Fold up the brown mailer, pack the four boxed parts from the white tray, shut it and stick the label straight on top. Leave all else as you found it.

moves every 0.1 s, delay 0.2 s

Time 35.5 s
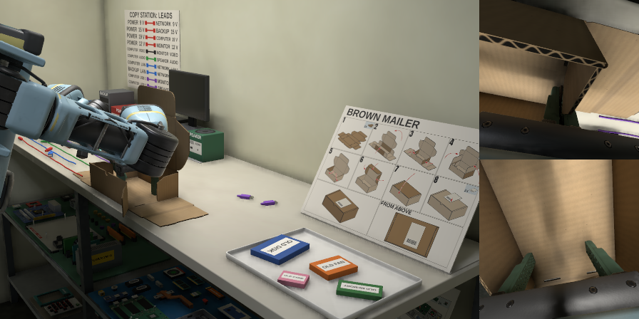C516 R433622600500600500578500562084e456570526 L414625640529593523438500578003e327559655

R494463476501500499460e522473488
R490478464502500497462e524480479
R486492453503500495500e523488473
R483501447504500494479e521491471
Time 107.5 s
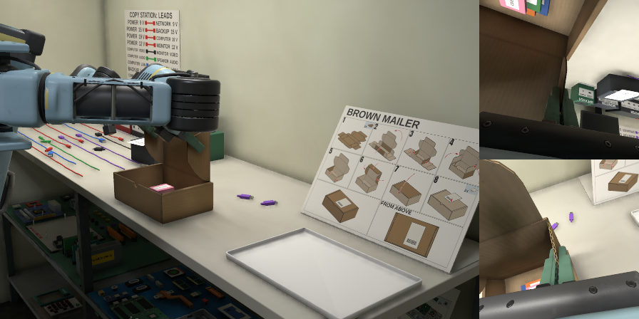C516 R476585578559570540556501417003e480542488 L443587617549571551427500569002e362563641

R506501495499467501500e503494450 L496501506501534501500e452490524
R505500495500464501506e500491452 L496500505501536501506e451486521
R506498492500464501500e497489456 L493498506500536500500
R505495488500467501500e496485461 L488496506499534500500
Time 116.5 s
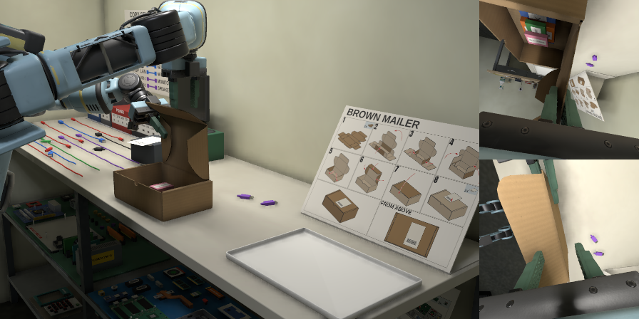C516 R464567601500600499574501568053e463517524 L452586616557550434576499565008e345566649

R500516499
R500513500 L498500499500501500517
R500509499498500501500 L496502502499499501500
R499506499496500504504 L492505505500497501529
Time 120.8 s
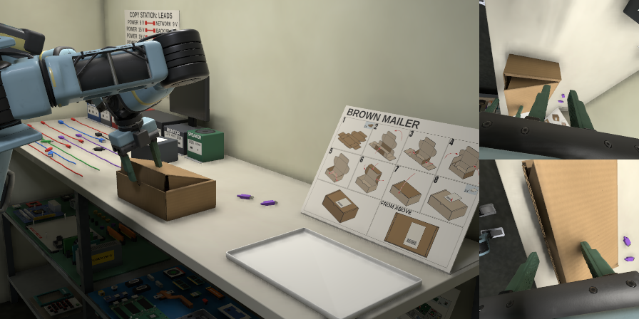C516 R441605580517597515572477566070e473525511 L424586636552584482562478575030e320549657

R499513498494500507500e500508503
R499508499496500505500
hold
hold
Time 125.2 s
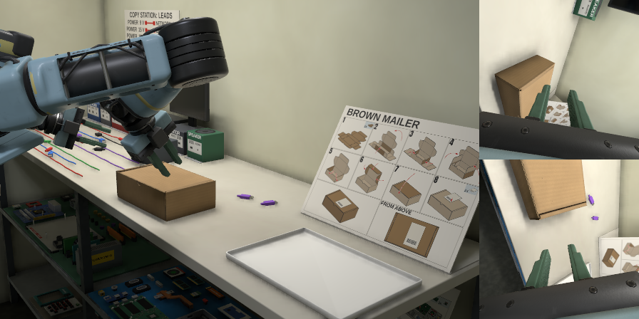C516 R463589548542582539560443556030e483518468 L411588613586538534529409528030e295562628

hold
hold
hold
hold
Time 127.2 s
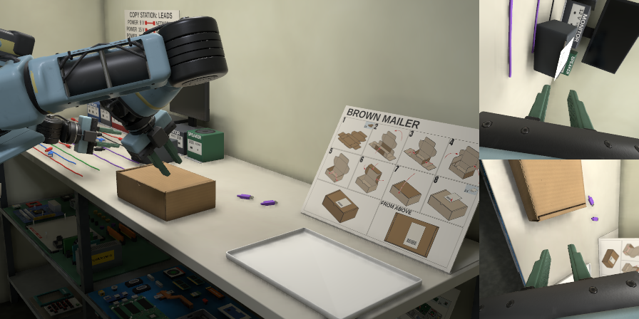C516 R463589548542582539560443556030e483518468 L406602670584525549516403520030e289565626

hold
hold
hold
hold
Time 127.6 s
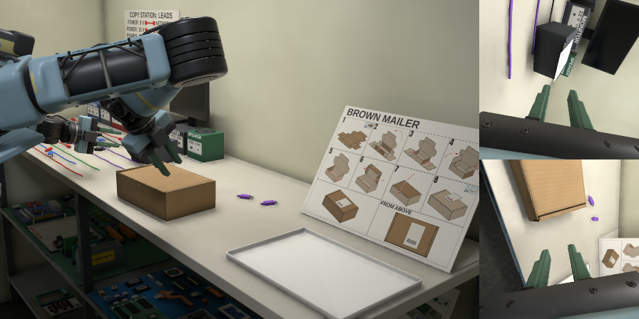C516 R463589548542582539560443556030e483518468 L406602669583525549516403520030e289564626

L501499499
hold
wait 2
L512511514500500500496
L524520528
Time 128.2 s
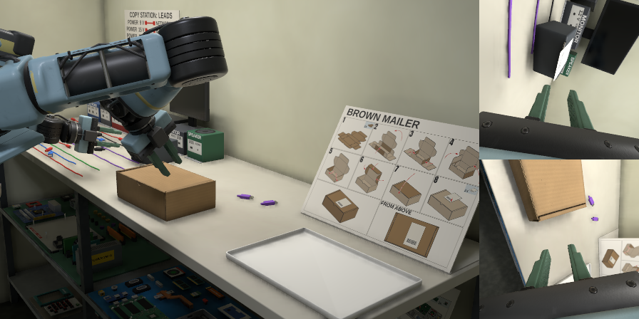C516 R463589548542582539560443556030e482518468 L406601669583525549516403520030e289564626

L528517532500500500496
L523507529
L513501518
hold
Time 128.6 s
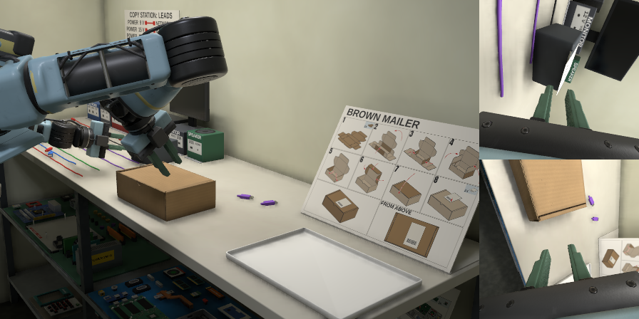C516 R463589548542582539560443556030e483518468 L417608681584524549516403520022e303571627

hold
L499500500500499500495
hold
L500500500500500500495
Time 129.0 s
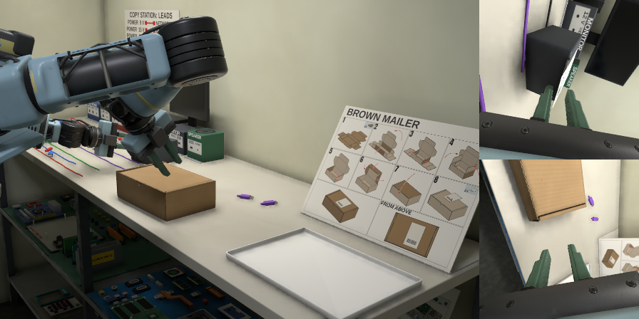C516 R463589548542582539560443556030e482518468 L418608683583524550516403520017e304572627

hold
L500500500500500500497
hold
L500500500500500500497
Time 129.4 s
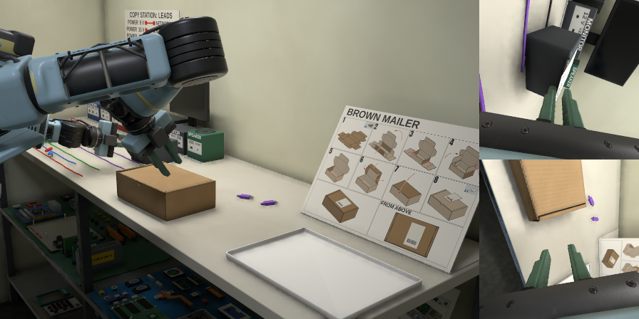C516 R463589548542582539560443556030e483518468 L418608683583524550516403520008e304572627

hold
L500502500500500500497
hold
hold
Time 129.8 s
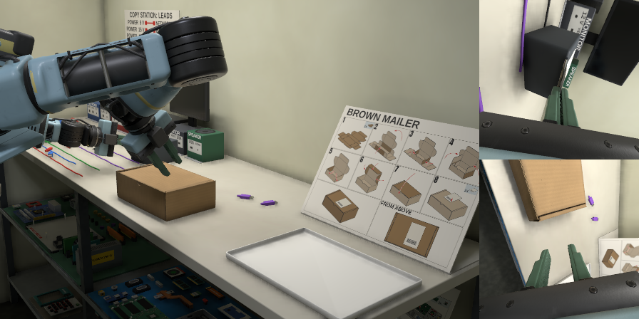C516 R463589548542582539560443556030e482518468 L418607683583523550515403520001e304572627

hold
L498499497
L495492494
L490481487
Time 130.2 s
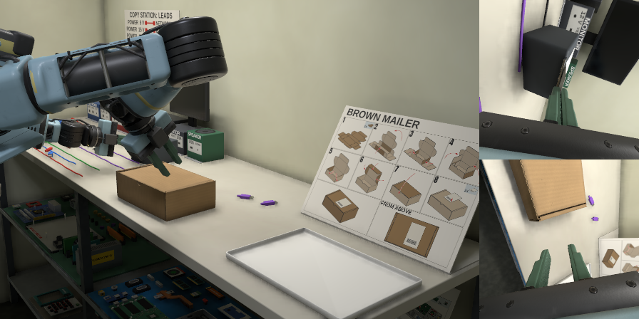C516 R463589548541582539560443556030e483518468 L418607683583523550515403520000e304572627

L485473481
L481472474
L477474469
L474475466
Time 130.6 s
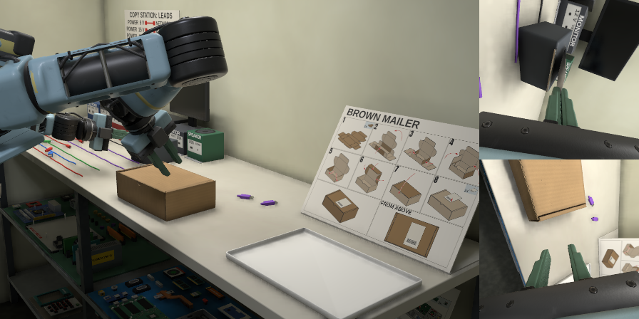C516 R463589548542582539560443556030e482518468 L411597675583524550516403520000e294563628

L475478467e470477494
L485487480
L496495493
hold
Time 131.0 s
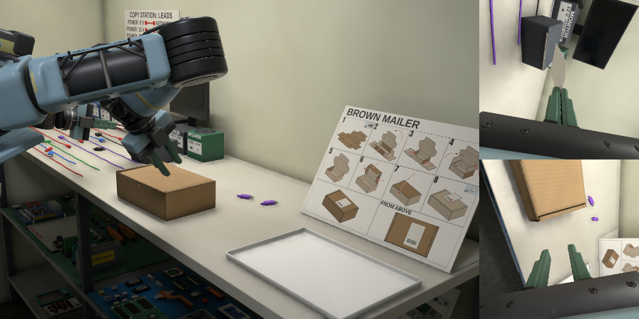C516 R463589548542582539560443556030e482518468 L402588663583524550516403520000e282554626

hold
R503500509498499505497 L513500479500501500500
R506500517497498511494 L527500457500503500500
R509501521497498513500 L534501448500503500500
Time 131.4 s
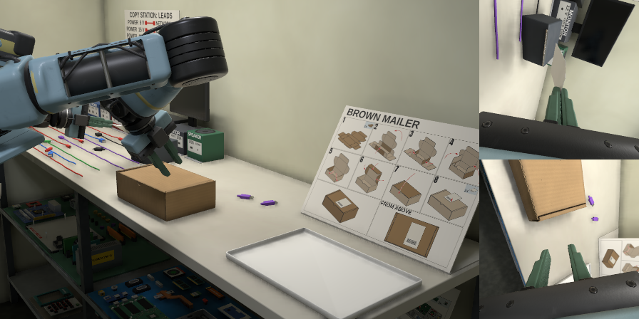C516 R463589549541583538560444557030e482518468 L402588662583524550516403520000e283555627

R509501521497498513497 L533501449500503500500
R508500522497498513500 L532501449500503500500e533517505
R507500522497498513500 L531501449500503500500e538518504
R507500521497498513500 L531500449500502500500e541520502
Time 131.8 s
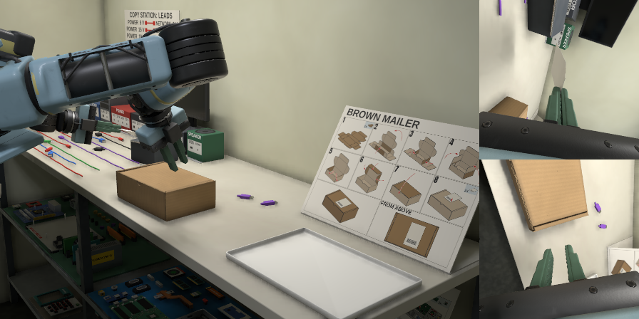C516 R467590559521591535569461561021e483519470 L417588637586524546517403520000e296562629

R508500521497498513495 L532501448500502500500e544522499
R508498521498498512500 L532500449500503500500e546521495
R508500521497497512497 L532502449500503500500e548521491
R508500521497497513500 L532501449500503500500e550520488
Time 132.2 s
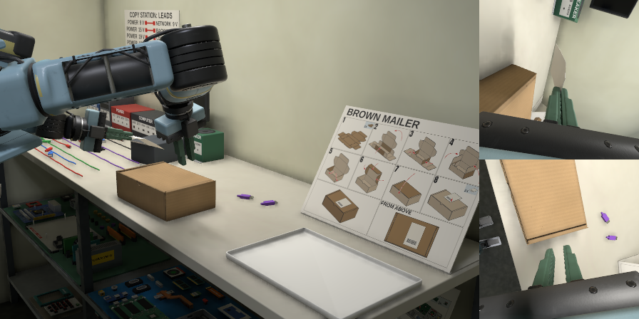C516 R471589568502595531573477565016e482522476 L430588614587524542518403519000e315571628

R508499521497498513497 L532501449500503500500e550518484
R508499520497498513500 L531501449500503500500e550517480
R507498520498498512500 L529500452500503500500e546514479
R504500512499499507500 L517501470e528508486
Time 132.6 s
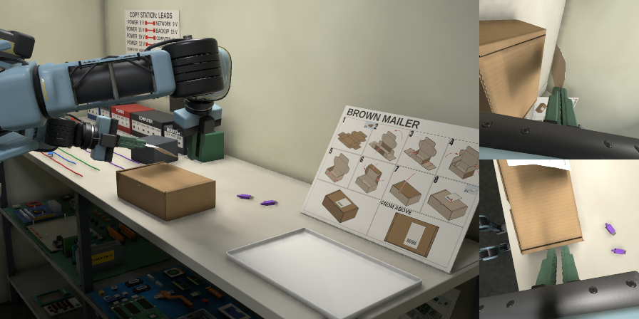C516 R475589577483595526573495568010e480528486 L443589592589524539518403518000e336579620

L506500490
L500499499
hold
hold
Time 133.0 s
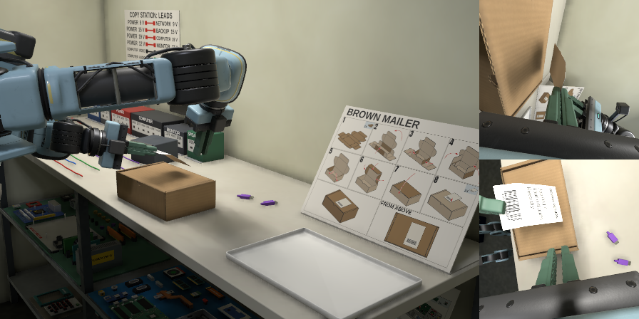C516 R476589580476594525573500569010e479530490 L448589584589524538519403517000e343581617

hold
R489507512499501500500 L501512501500502500500
R478514524499502500500 L502524502500503500500
R473518530500502500500 L500527501
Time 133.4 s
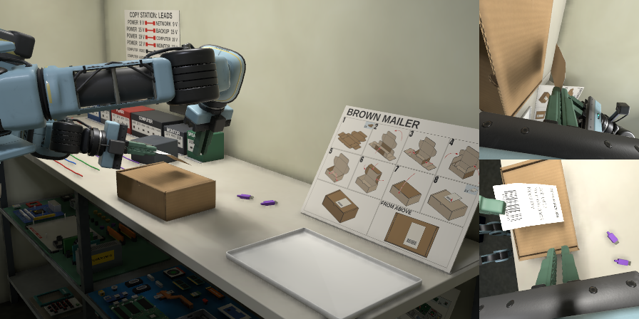C516 R476589580477594525573500568010e478530492 L448589584590524537519403517000e343582617

R477515527 L498522498
R486509516500501500500 L497519496
R494505507 L496517496
R493515507 L497510498
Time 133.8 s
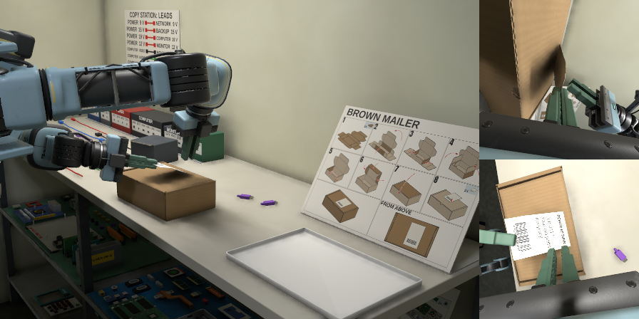C516 R465596593477594525575500567010e474534502 L447601583590524535519403517000e340586614

R488528512e491512513 L499504499
R491526510
R497515504
R501508500
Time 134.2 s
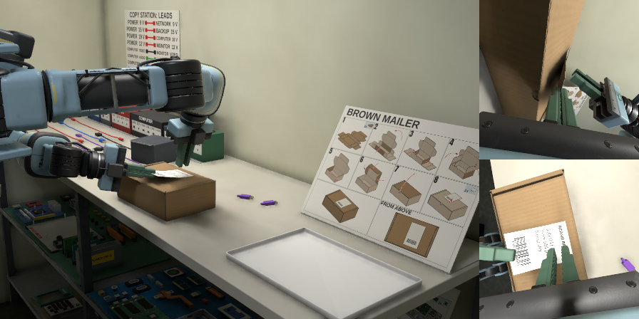C516 R462604596477594525575500567010e471538507 L447604583590524535519403517000e339588614

R501505499
R500503500
hold
hold
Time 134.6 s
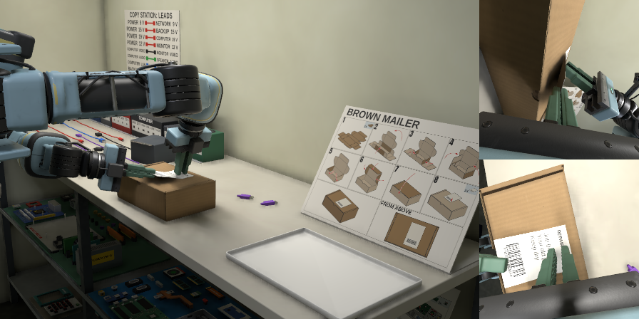C516 R462607596477594526575500567010e471539507 L447603583590524535519403517000e339588614

L499499499500500500514
L497498498500500500512
L489497491e497500501
L480496483500500500504e494502500
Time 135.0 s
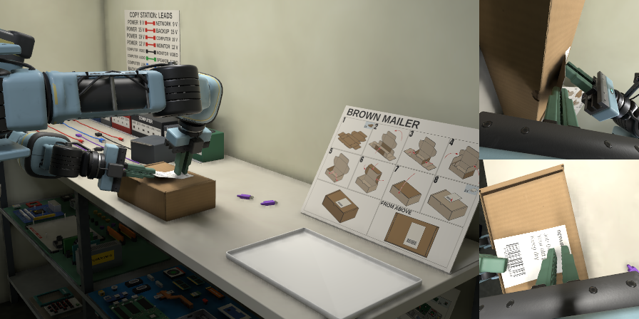C516 R462607596477594526575500567010e471539507 L447603583590524535519403517014e339588614

L473489480e491503500
R500501499500500500512 L469483485499500501506e487501503
R498495497 L470483507498500502500e478491513
R494489494500500500509 L471486530497499503506e466480523
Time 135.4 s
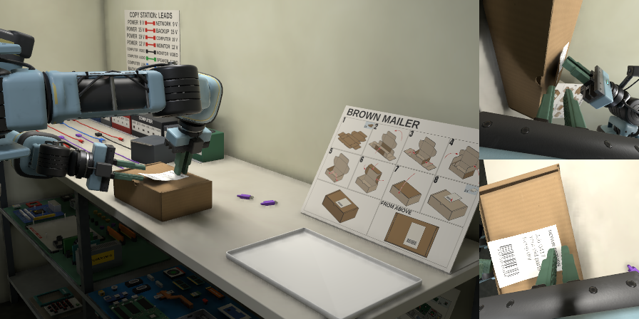C516 R461607596477594526575500567010e470539507 L437600576590524535519403517022e335588614

R487489489 L472488543497499503500e458472525
R481494484 L473488545497499503506e454468523
R479498481 L473488544496499504500e453465518
R481500481 L473488544496499504506e452464514
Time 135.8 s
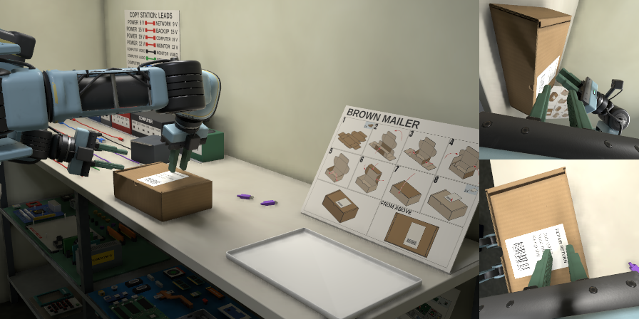C516 R457603593477594526575500567025e474535502 L425594589589530534524405521034e318578624

R487506487 L473489545497499504500e452463510
R493512494499500500500 L474490542497499503500
R497511498 L484493527
R499509499500500500500 L494498509499500501500
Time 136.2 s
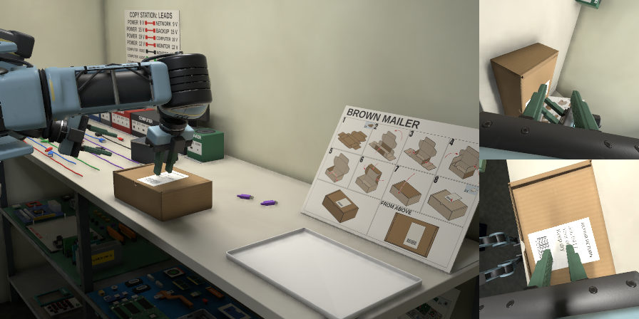C516 R450605586477594526575500566025e476534498 L413588610586537534529408527040e298562629

hold
R501502500500500500503 L501500500
hold
hold
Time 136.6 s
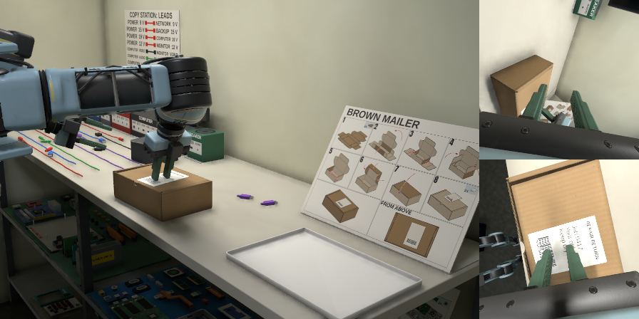C516 R450607586477594526575500566026e476535498 L411588613586538534530409528040e296560629

hold
hold
R503484496500500498504
R507468489500500496509
R514467476500501492500
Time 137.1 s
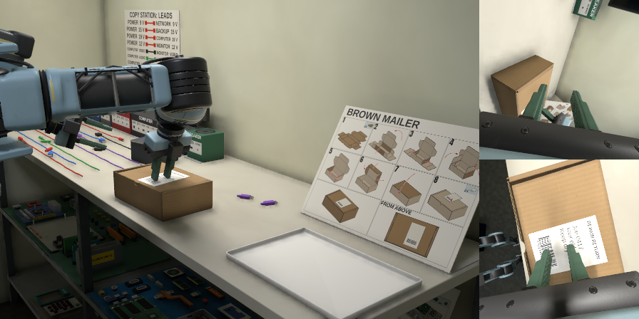C516 R450605585478594526575499566031e476534498 L411588613586538534530409528040e296561629

R519479463499501488505
R523483457499501485500e509470465
R524484457499501484504e506470465
R524484457499501484500
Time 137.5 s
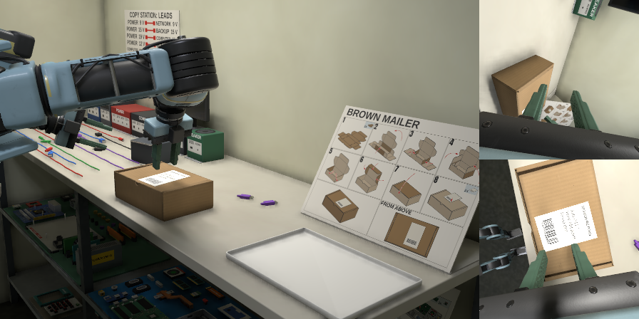C516 R457594571494597525575487565041e480521485 L411588613586538534530409528040e296561629

R524484456499501485505
R524484456499502485500
R522485459499502485500
R514491474499501491500
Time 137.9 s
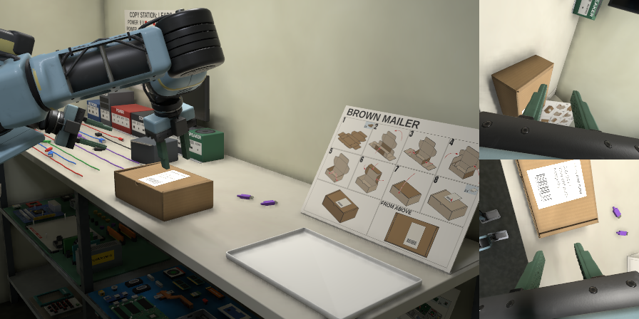C516 R466588555514596525571473565050e481513468 L411588613586538534530409528040e296561629

R505497491499500497500
hold
hold
hold
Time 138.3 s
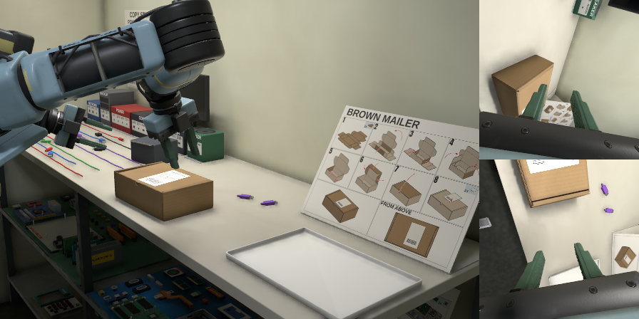C516 R471584545525594524569466564050e481511462 L411588613586538534530409528040e296561629

hold
R500500500
hold
hold
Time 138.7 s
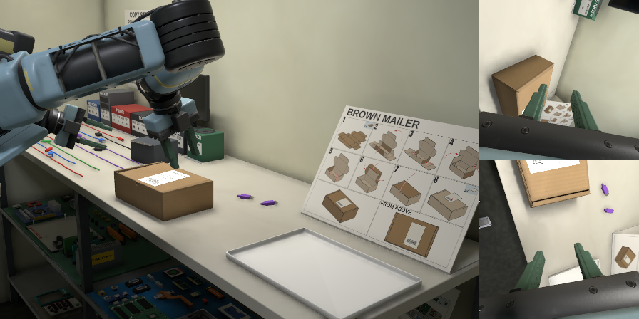C516 R471584546525594523569466564050e481511462 L411588613586538534530409528040e296561629

hold
hold
hold
hold
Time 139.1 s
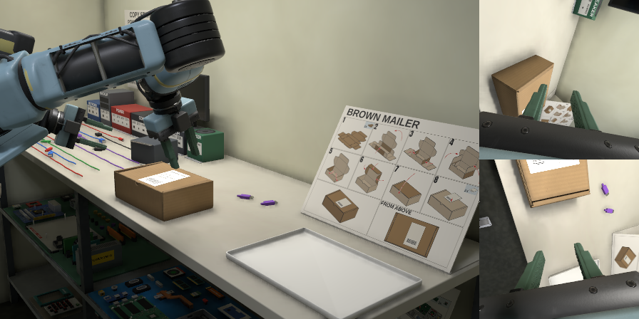C516 R471584546525594523569466564050e481511462 L411588613586538534530409528040e296561629

done
